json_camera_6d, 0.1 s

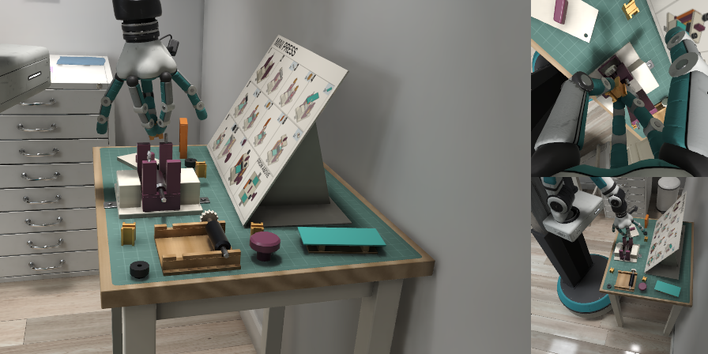R -196 -91 996, 6 92 39, 27 36 -89, 10, tips 0 -24 146, 89 -29 145, 7 5 147, -5 5 149, -89 -29 145. Base. Camera 411, 7 -93 -35
{"arm": {"position": [-0.196, -0.091, 0.996], "rotation": [0.960, -0.162, 0.230, 0.274, 0.359, -0.892], "gripper": 0.010, "thumb": [0.000, -0.024, 0.146], "index": [0.089, -0.029, 0.145], "middle": [0.007, 0.005, 0.147], "ring": [-0.005, 0.005, 0.149], "little": [-0.089, -0.029, 0.145]}, "base": [0.000, 0.000, 0.000]}

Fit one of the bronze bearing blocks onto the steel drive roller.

{"arm": {"position": [-0.196, -0.090, 0.995], "rotation": [0.961, -0.145, 0.237, 0.274, 0.362, -0.891], "gripper": 0.000, "thumb": [0.000, -0.010, 0.139], "index": [0.089, -0.029, 0.145], "middle": [-0.003, -0.005, 0.138], "ring": [0.006, -0.012, 0.138], "little": [-0.089, -0.029, 0.145]}, "base": [0.000, 0.000, 0.000]}
